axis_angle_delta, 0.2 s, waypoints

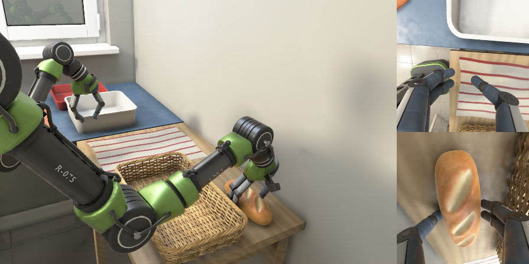R 659 -234 824, -7 20 -98, -96 25 12, 66, tips 0 -43 145, 12 39 147, -12 40 147. L 467 365 911, 0 0 -100, 98 -21 0, 30, tips 0 24 146, 12 -23 147, -12 -23 147. Base. Camera 42 -697 1389, 60 67 -43, 76 -65 5

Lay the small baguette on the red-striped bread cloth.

right position: 0.0 0.0 3.2; gripper: 4.9; thumb: 0.0 1.0 -0.1; index: 0.0 -0.6 -0.1; middle: 0.0 -0.6 -0.1
left position: 0.0 0.0 0.0; index: 0.0 0.0 0.0; middle: 0.0 0.0 0.0
base: 0.0 0.0 0.0
